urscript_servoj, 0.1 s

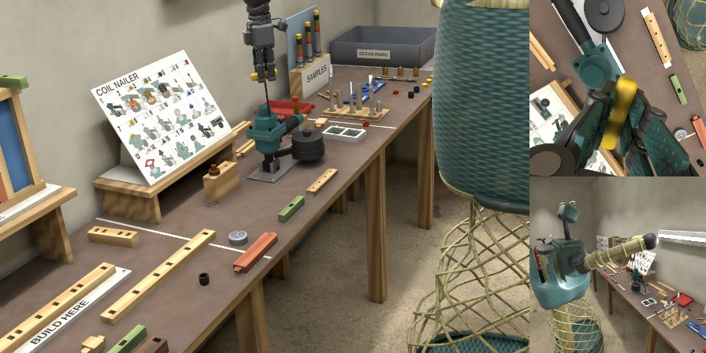R joints 118 44 69 110 109 82 -154, 690 -154 332, -1 0 -100, -58 81 1, 17. Torso joints 654. Base. Camera 13 1521 845, 35 -84 -42, -93 -35 -9
servoj([2.0563, 0.7601, 1.1983, 1.9135, 1.8980, 1.4364, -2.6945])
rq_move(217)
set_torso([0.654])
set_base([0.000, 0.000, 0.0000])

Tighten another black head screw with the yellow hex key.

servoj([2.0251, 0.7632, 1.1936, 1.9257, 1.8661, 1.4141, -2.8072])
rq_move(255)
set_base([0.000, 0.000, -0.0002])
